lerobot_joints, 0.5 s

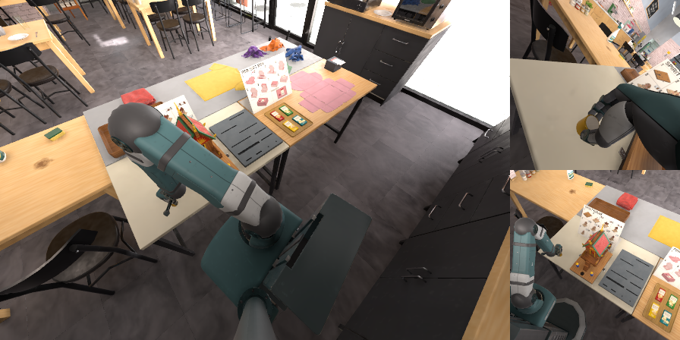R joints -15 46 127 -30 0, 505 136 63, 0 0 -100, 97 26 0, 27, tips 15 23 125, 21 65 126, 4 65 125. Torso joints 726. Base. Head -51 58. Camera -16 120 864, 34 -41 -85, -77 -63 0
{"j1.pos": -15.1, "j2.pos": 46.1, "j3.pos": 126.8, "j4.pos": -29.8, "j5.pos": 0.2, "grip.pos": 28, "thumb_x.pos": 15.1, "thumb_y.pos": 23.0, "thumb_z.pos": 124.6, "index_x.pos": 21.3, "index_y.pos": 64.6, "index_z.pos": 125.8, "middle_x.pos": 4.4, "middle_y.pos": 65.0, "middle_z.pos": 125.1, "t1.pos": 726.4, "forward.pos": 0.0, "left.pos": 0.0, "turn_left.pos": 0.0, "pan.pos": -50.7, "tilt.pos": 58.0}

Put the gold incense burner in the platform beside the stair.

{"j1.pos": -0.8, "j2.pos": 36.7, "j3.pos": 139.3, "j4.pos": -33.2, "j5.pos": 0.6, "grip.pos": 12, "thumb_x.pos": 16.2, "thumb_y.pos": 37.4, "thumb_z.pos": 121.5, "index_x.pos": 20.5, "index_y.pos": 53.9, "index_z.pos": 122.8, "middle_x.pos": 4.2, "middle_y.pos": 61.0, "middle_z.pos": 123.9, "t1.pos": 726.4, "forward.pos": -0.2, "left.pos": 0.0, "turn_left.pos": 0.0, "pan.pos": -50.7, "tilt.pos": 58.0}
